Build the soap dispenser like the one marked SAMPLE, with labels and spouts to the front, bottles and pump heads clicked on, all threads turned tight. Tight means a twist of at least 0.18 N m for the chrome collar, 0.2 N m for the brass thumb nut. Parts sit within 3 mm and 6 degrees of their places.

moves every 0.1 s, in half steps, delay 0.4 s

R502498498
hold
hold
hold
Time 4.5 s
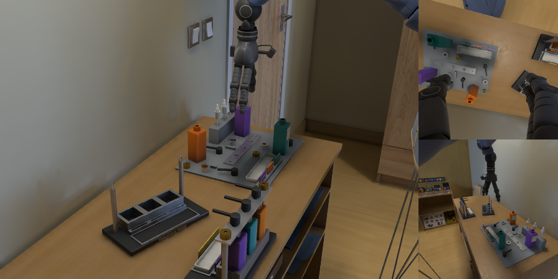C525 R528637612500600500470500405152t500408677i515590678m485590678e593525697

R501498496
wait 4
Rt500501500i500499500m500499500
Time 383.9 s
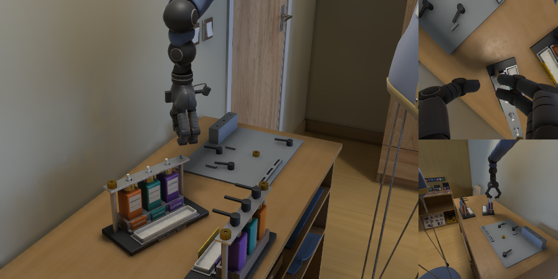C525 R483660585499600501535501406030t500473658i515526661m485525660e528527671

R570498575
R570500575
R570502575500498500500
R568506575e591512564
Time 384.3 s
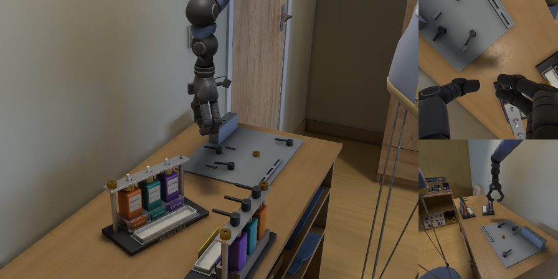C525 R499660603499600500535501406030t500473658i515526661m485525660e543527688

R568512573e590512558
R566518573502500498500e591520554
R564528570502498498500e588524548
R563540568e590526544
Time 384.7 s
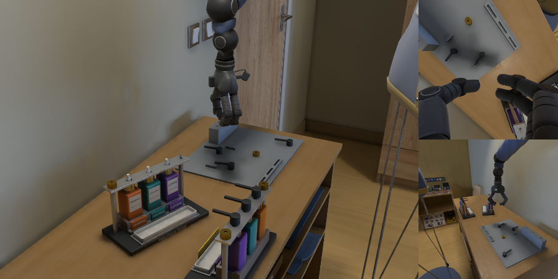C525 R514661620499600500536501407030t500473658i515526661m485525660e562530705

R558550561e580528536
R554564557e568528530
R544574547e548526519
R535582538500498500500e529526510
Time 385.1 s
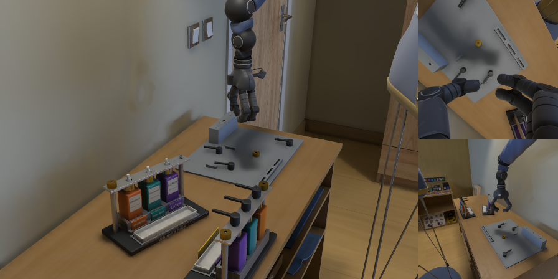C525 R528666637499600501537501407030t500473658i515526661m485525660e582533716

R526590526e506528501
R518592517e487528494
R509576507e485530494
R504550501e494528497
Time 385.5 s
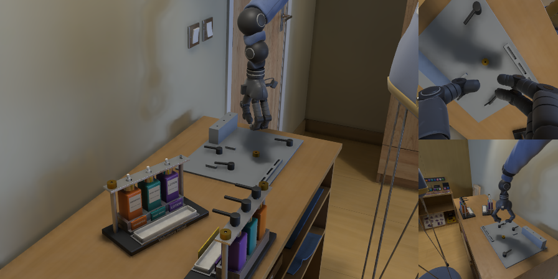C525 R539680650500600501537501407030t500473658i515526661m485525660e596539722

R504526499e506524501
R504510499
hold
R500496498
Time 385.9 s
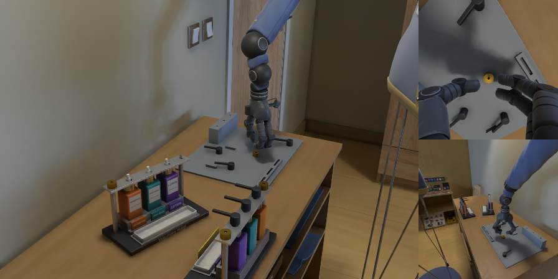C525 R543700654500600501538501408030t500473659i515526661m485525660e593545721

hold
hold
hold
hold
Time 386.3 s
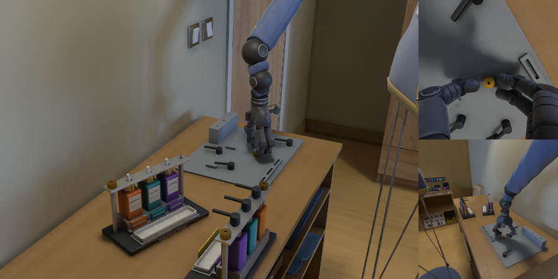C525 R544704654500600501538501408030t500473659i515526661m485525660e593548721

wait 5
R500496498
hold
R500498498
hold
hold
hold
hold
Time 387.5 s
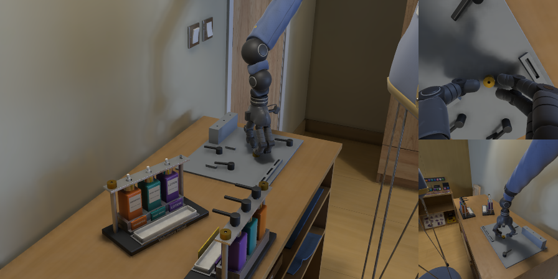C525 R543704654500600501538501408030t500473658i515526661m485525660e593548721

hold
R502508498
R502518498500498502500e502516498
R502520498e504520499
R502516498e504520499
R500508498
hold
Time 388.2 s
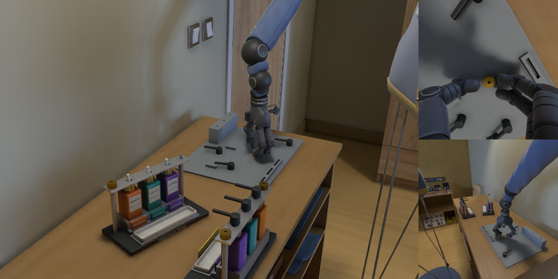C525 R543705654500600501538501408030t500473658i515526661m485525660e593549721

hold
hold
Rt500504500i500495500m500496500
Rt500505500m500495500
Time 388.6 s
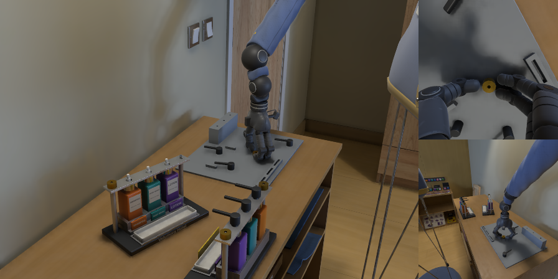C525 R543709654499600501539501408030t500473658i515526661m485525660e593552720

Ri500494500m500495500
Rt500503500i500494499m500495500
Rt500502500i500494500m500495500
Rt500503500i500495500m500495500
Rt500498500i500495500m500500499
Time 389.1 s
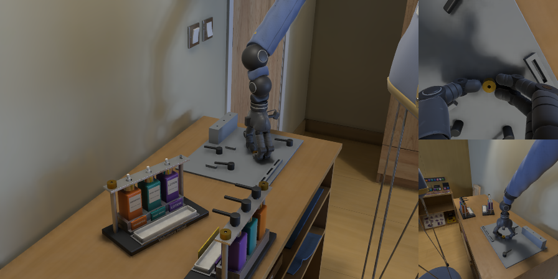C525 R543709654499600501539501408024t500476658i515523661m485523660e593552721

Rt500501499i500499499m500499499
Rt500504498i500498498m500497498
Rt500505498
Rt500503498m500498499
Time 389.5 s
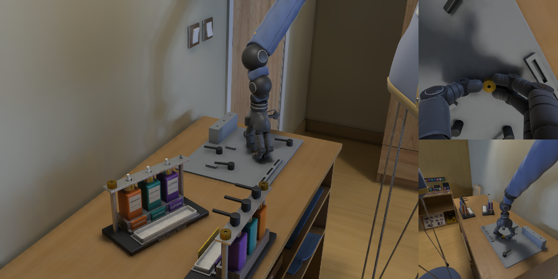C525 R543709654499600501539501408016t500479659i515517661m485518661e593552721

Rm500497499
hold
Rt500504499i500496499m500496499
hold
